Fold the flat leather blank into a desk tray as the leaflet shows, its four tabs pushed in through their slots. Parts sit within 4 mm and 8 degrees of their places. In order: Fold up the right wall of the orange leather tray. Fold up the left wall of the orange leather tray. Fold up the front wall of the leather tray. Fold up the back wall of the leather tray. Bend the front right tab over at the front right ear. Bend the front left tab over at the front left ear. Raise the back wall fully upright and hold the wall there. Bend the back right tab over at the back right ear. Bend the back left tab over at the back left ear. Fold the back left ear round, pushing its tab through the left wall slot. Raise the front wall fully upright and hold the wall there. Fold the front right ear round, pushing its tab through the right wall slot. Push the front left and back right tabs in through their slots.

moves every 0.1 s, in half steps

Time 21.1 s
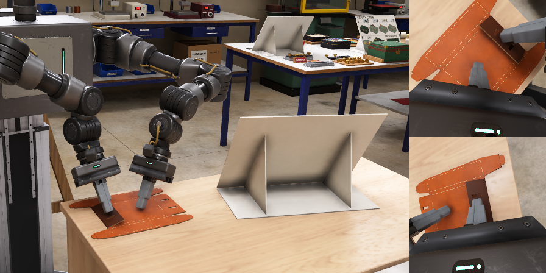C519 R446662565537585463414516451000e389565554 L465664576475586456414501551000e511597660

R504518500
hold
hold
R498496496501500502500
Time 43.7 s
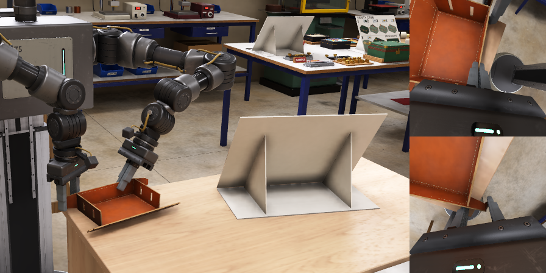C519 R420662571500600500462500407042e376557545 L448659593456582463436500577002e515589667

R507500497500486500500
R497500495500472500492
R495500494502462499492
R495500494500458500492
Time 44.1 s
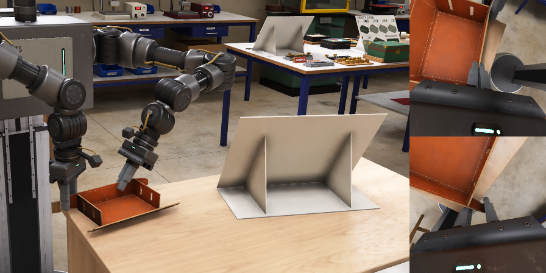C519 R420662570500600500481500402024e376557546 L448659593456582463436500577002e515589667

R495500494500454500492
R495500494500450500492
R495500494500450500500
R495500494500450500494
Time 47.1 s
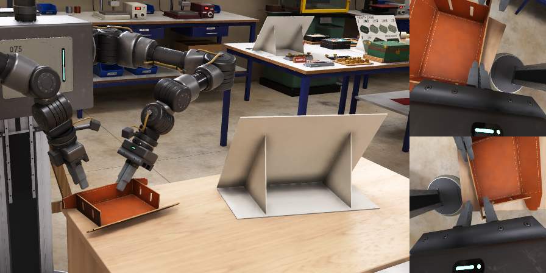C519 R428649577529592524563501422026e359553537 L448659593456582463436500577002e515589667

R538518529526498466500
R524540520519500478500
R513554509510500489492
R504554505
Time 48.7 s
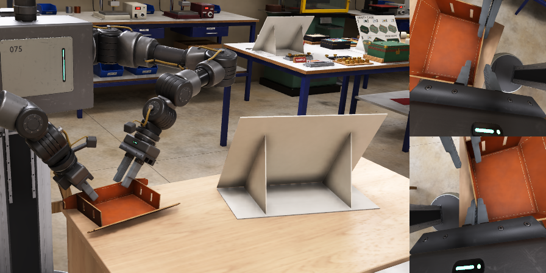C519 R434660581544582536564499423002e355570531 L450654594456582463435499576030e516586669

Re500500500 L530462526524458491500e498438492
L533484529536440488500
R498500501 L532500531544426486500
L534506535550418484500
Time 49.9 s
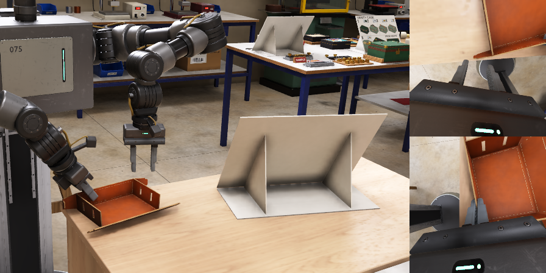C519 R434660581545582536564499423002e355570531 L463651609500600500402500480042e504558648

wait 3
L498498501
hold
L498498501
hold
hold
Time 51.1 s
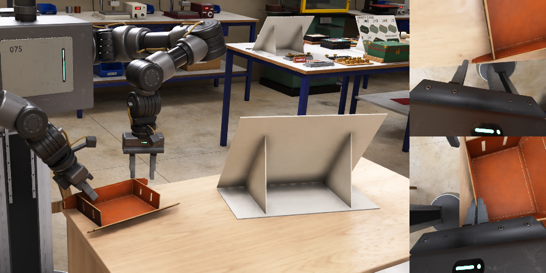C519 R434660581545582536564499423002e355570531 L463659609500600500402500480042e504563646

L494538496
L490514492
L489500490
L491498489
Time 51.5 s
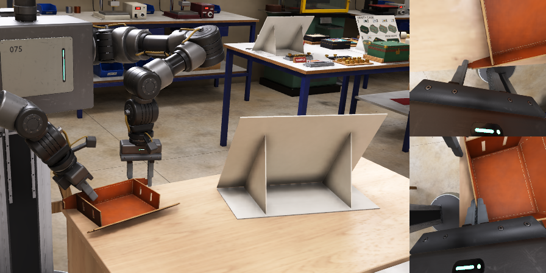C519 R434660581545582536564499423002e355570531 L461662608500600500402500479043e503567644

L492500486
L492500484
L492498484
L492498484499504503492
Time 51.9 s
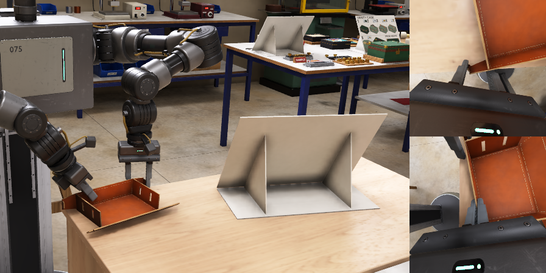C519 R434660581545582536564499423002e355570531 L460662605500600500402500479043e501567642

L500500491500514500500
L505500502500526500492
L508500507500538500500
L507500506500544500492
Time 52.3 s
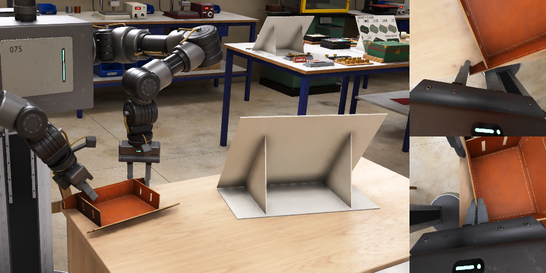C519 R434660581545582536564499423002e355570531 L461662605500600500400500498028e501567642

L507500506500548500500e503488505
L506500504500548500492
L506498504500550500500
L503500503500552500492
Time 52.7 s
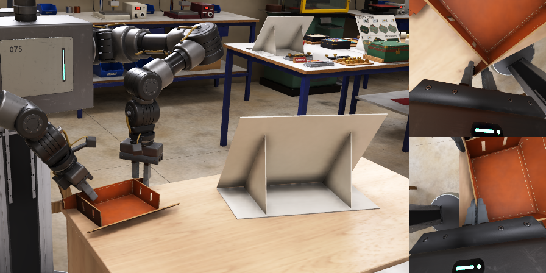C519 R434660581545582536564499423002e355570531 L462662606500600500405500532013e501565643

L503500503500550500500
L503500503500550500495
L503500501501548502500
L503500501501546502497
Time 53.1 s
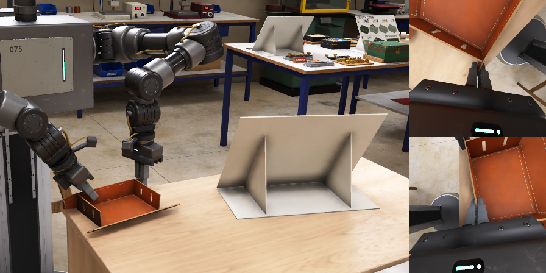C519 R434660581545582536563500423002e355570531 L463662606500600500421500562004e502565643

R498500501 L503500501500538500500
L503500501500528500500
L501500502500516500500
hold
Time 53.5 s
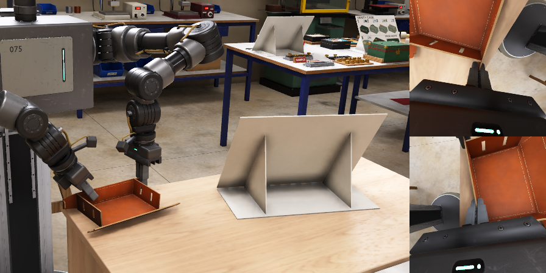C519 R434660581544582537564500423002e355570531 L463662606500600500433500575003e502564643

hold
hold
L501500502501498502539
hold
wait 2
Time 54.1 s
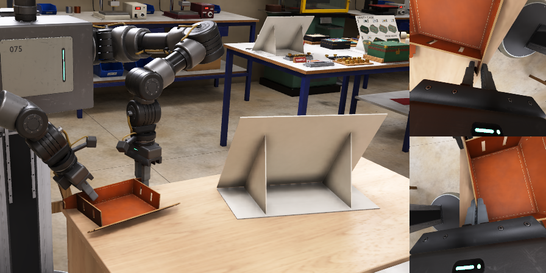C519 R434660581544582536564499423002e355570531 L463662606500600500433500574023e502564643

hold
hold
L500486500
L500466500
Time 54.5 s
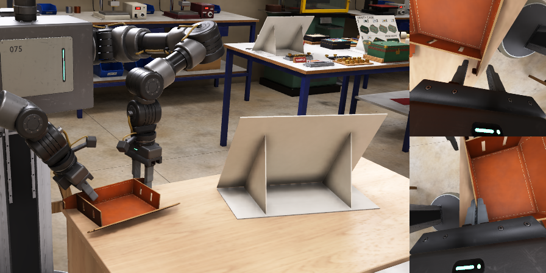C519 R434660581545582536564499423002e355570531 L463662606500600500433500574042e502564643

L500448496498500501515e496456511
L503442488497500503500
L506450466492502510500
L514468439486502517500
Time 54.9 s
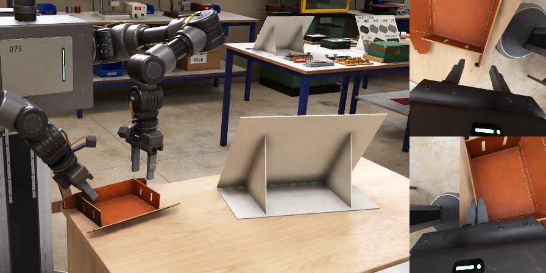C519 R434660581545582536564499423002e355570531 L464651603497600498433500574057e502556647

L522484409479502525500
L528494388472502530500
L529496377468502535500
L529498377468502535500
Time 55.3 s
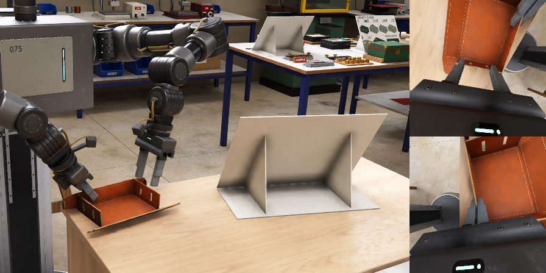C519 R434660581545582536564499423002e355570531 L468649583478596482435499576057e506563650

L527502391470502531500
L522512413476502524500
L513530441482500517500
L503552472489500509500
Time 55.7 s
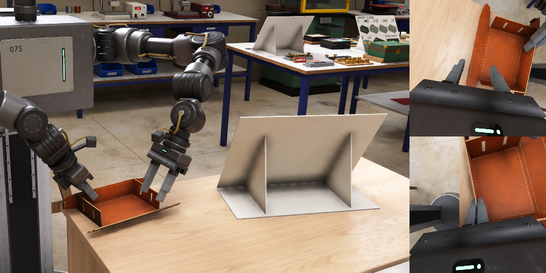C519 R434660581545582536564499423002e355570531 L472651565461586468436499577057e506573648

L496564495495500504495
L492558506
L493540508500500500492
L493520508500500500492
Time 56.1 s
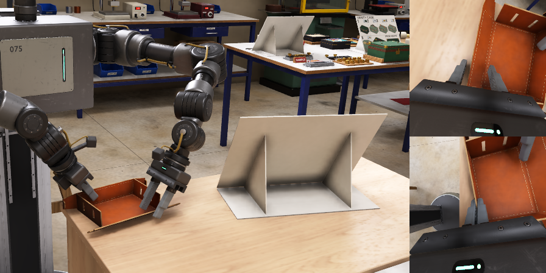C519 R434660581545582536564499423002e355570531 L471662565459585467436499577049e506581648

L494502507500498500492
L494490507500498500493
L494486507500500500492
L494486505500500500493
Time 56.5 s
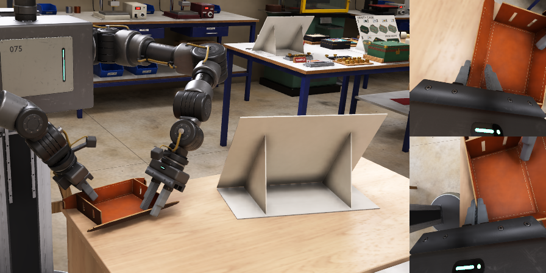C519 R434660581544582537564500423002e355570531 L470661566459585466435500576034e507580649

L494488505500500500492
L494490505500500500492
L492492506500502500492e501486502
L494494505500502500493
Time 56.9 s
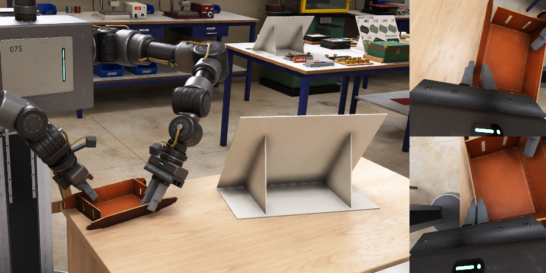C519 R434660581544582537564500423002e355570531 L470659567460585466435500576019e508579650

L492498506500500500492
L493498508500500500493
R502500499500500500540 L493502508500500500495
R502500499500500500540 L493504508
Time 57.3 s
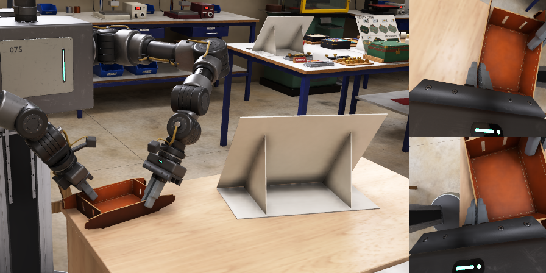C519 R434660581544582537564500423002e355570531 L469658568460585466436500576005e508577651

R502500499500500500540 L495504504501500502497
R502500499500500500540
R497490499500502500532
R490472498
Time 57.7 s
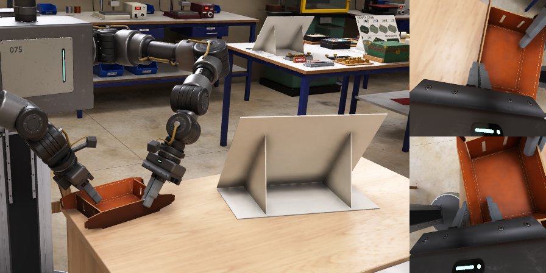C519 R434660581544582537564500423047e355570531 L468658569459585466436499576002e508578651

R486454493498498501495 L498504501500500500497
R484448485495490503500
R488454470487478506500
R500472452479462507500
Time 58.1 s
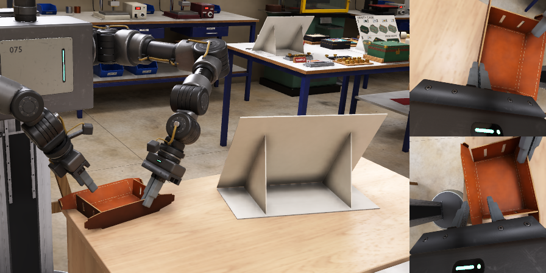C519 R431651579542583536567498426042e352561532 L468658569459585466436500576002e508578651

R510488431469446510500
R517502417462436513500
R523504406457428516500
R526506402457426516500e596468566
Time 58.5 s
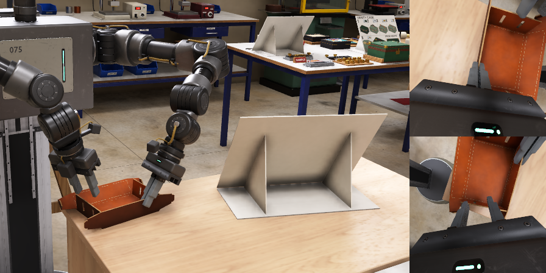C519 R434650563520594527592491463042e364551540 L468658569459585466436499576002e508578651

R525506405458428515500
R521506411460434514500
R517504426466446511500
R515502447475460507500
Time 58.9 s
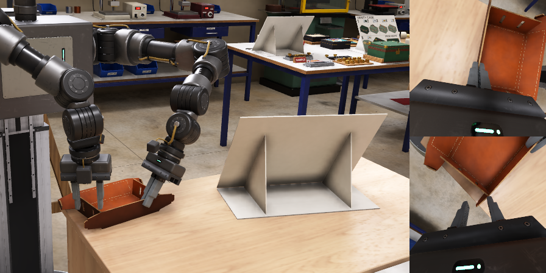C519 R437650547504599510600496505042e380548552 L468658569459585466436499576002e508577651

R508502465485474505500
R504502480492488502500
R501502493496496500500
hold
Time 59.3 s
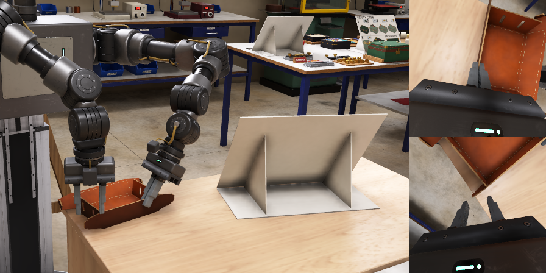C519 R439651541500600500598500520042e384548556 L468658569459585466436499577002e508577651

R500500500
hold
hold
R500522500
R500544500501498502500
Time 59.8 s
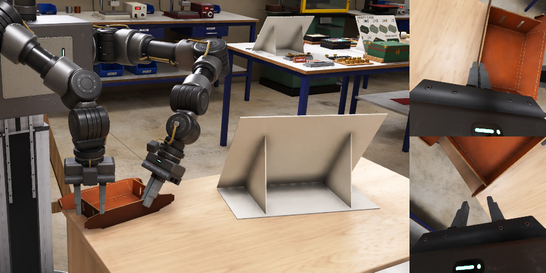C519 R439651541501600500598499521042e384548556 L468658569459585466436499577002e508577650

R500560500
R502556499
R506538504
R511516510
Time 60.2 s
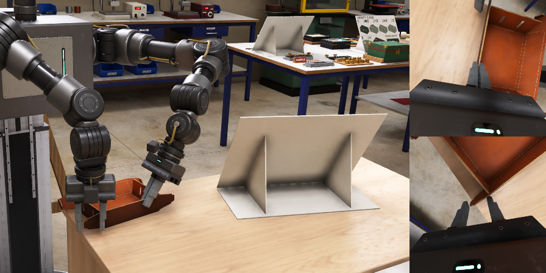C519 R439662541499600500598500521042e387556555 L468658569459585466436499577002e508577651

R512502512
R509500511
R508500514500498500500
R509500516
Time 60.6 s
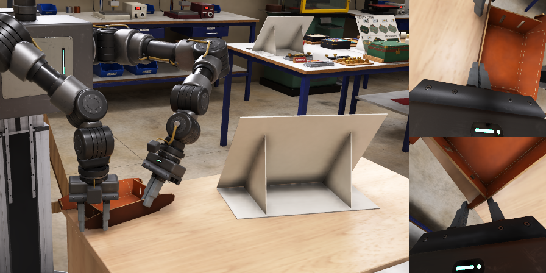C519 R441662543499600500598501522043e389557557 L468658569459585466435499576002e508577651

R508500518
R507500519500502500492
R500500509500514500500e494506492
R495500498499528498492e486514480
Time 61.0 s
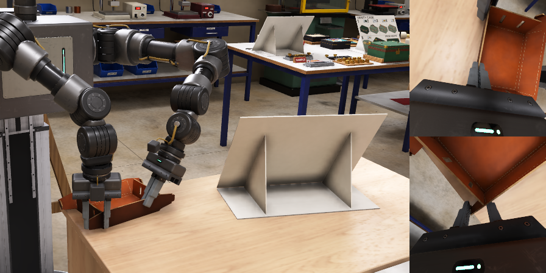C519 R441662545499600500598501519035e389557557 L468658569459585466435499576002e508577651

R493500494501538497492
R493500494500544500492
R493500494500548500492
R494500496500550500492e486522480
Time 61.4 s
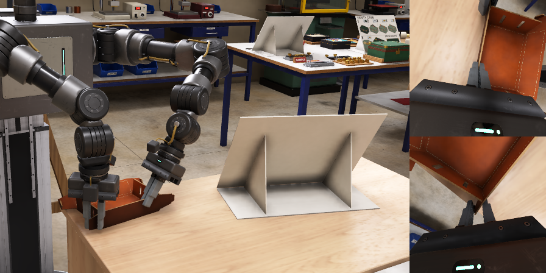C519 R440662545499600500600501491019e387559554 L468658569459585466436499577002e508577651

R494500496500550500500
R494500496500550500494
R496500495500550500500
R497500497500550500496
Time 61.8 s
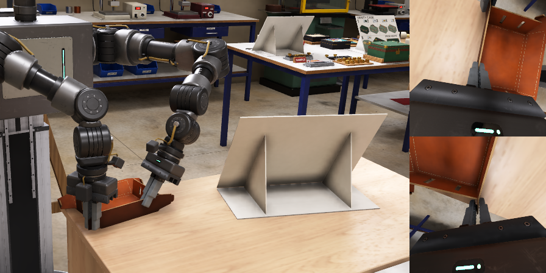C519 R439662544499600500590501457009e384563551 L467658569459585467436499577002e508577650

R498500496500550500500
R497502497500546500497
R497500497500538500500
R497500497500528500500
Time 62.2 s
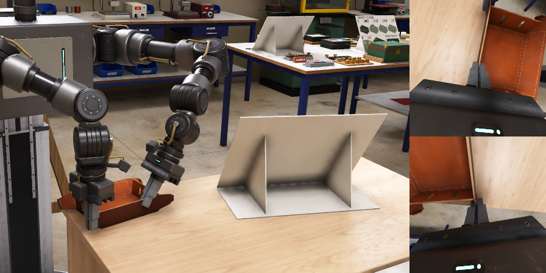C519 R439662544499600501573501432003e384565549 L467658569459585466436499577002e508577650

R498500496499516498500
hold
hold
hold
R499500494500500500539
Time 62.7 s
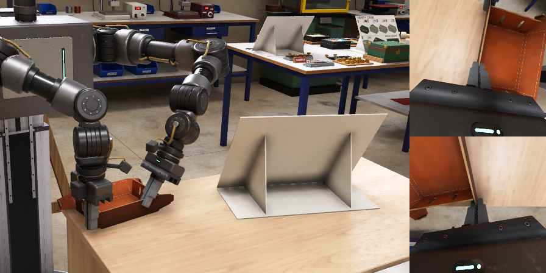C519 R439662544499600500568501426003e383565549 L467658569459585466436500577002e508577650

hold
hold
hold
hold
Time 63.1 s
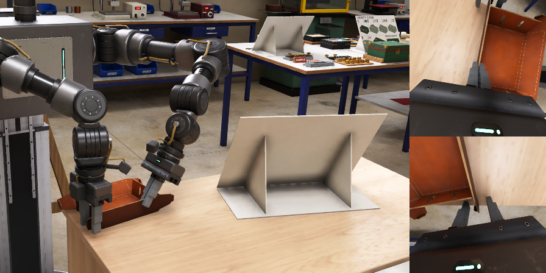C519 R438662543499600501568501426042e383565549 L468658569459585466436499576002e508577651

hold
R501490502
R500472500
R503452503501500497500
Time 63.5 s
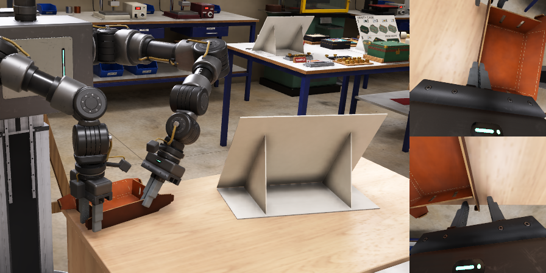C519 R438660544499600500568501426042e383564549 L468658569459585466436499576002e508577650

R507440506504500494500
R516448515512500488492
R526466523520502477500
R538484535531502468500
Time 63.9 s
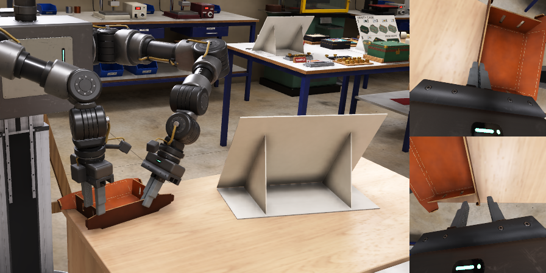C519 R442650546508599507568500426040e378559546 L468658569459585466436499576002e508578650

R548492542538504458500
R549498544540504457492
R544502539536504459500
R534518531530502469500
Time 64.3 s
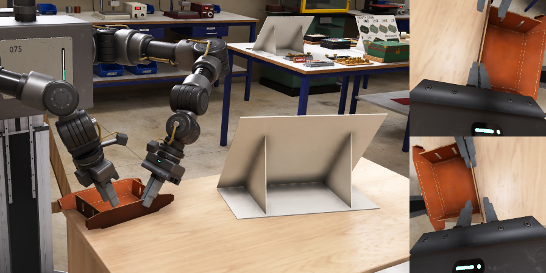C519 R451649554534589530566500425026e366569536 L468658569459585466436499576002e508577651

R523542520519502478500
R514554511510502489492
R507552506
R501536502502500499492 L503504501499500498528
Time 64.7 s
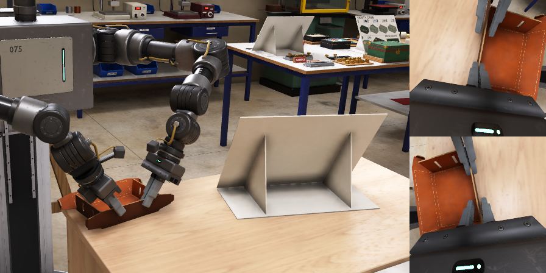C519 R454658557543582537565500424018e364580534 L468658569459585466436499576002e508577651

R500518500
R499506498500500500496
hold
R500500500500500500497 L500500500
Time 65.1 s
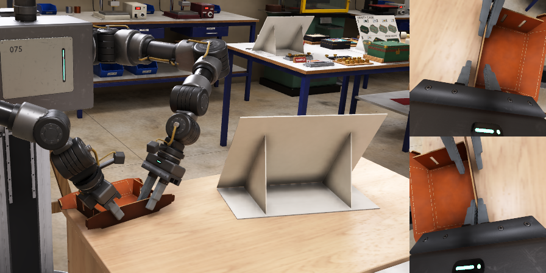C519 R454660557543582538565501424004e364581534 L468659569460585466436500576030e508578651

hold
hold
hold
L503488503
L508470507
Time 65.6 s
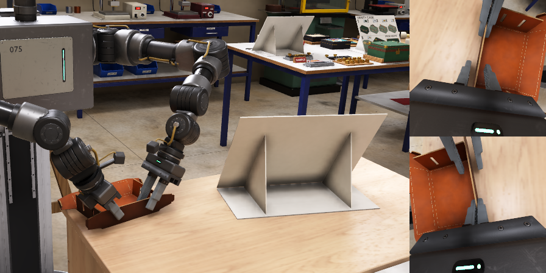C519 R454660557543582538565501424002e364581535 L468658569460585466436500576030e508577651

L516454515500508496512
L523450520503524488500
L531462523505542478500
L534482526506560466500
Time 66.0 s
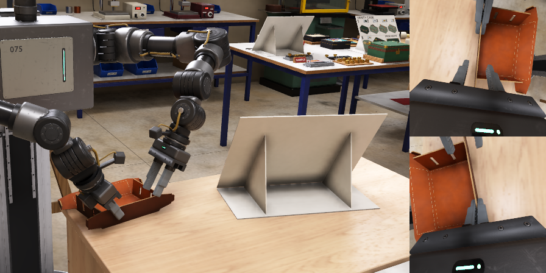C519 R454660557543582538565501424002e364581535 L473650573462588473447503585042e508568651

L538498529508574459500
L540504530508582455500
L543506526510582454500
L541506523509576456500
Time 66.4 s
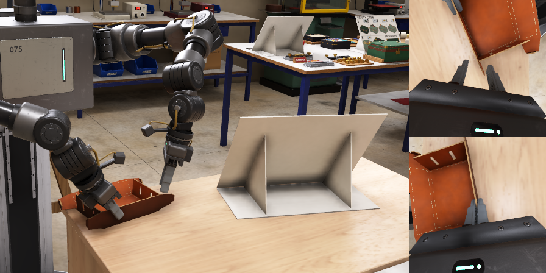C519 R454660557543582538565501424002e364581535 L480650578480598492499508600042e499556642

L535504519507564464500
L525504515505548473500
L516502510503530483500
L509500505503514492500
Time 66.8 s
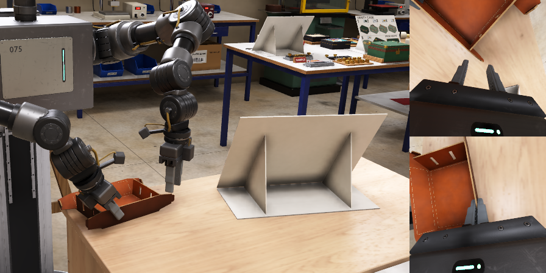C519 R454660557543582538565501424002e364581535 L486651581498600500534501594042e492551636

L505500502501504497500
hold
hold
hold
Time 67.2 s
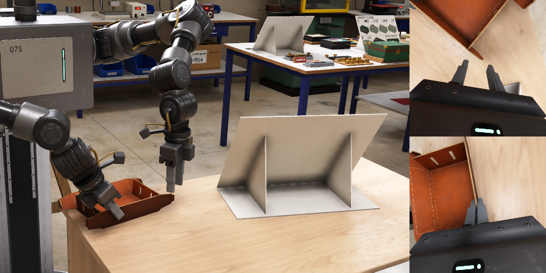C519 R454660557543582538565501424002e364581535 L487651581499600500536500593042e492550636

L497522499
L497544499499502498500
L497558499
L497556497
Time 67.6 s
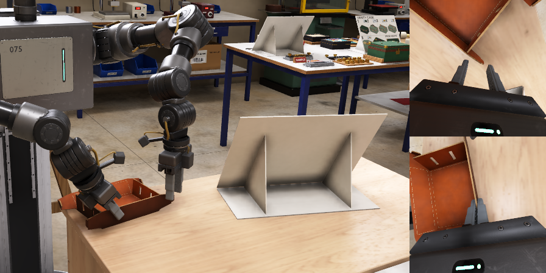C519 R454660557543582538565501424002e364581535 L486657581500600500537500593042e492555634

L493536494
L490516492
L487500491
L486500493
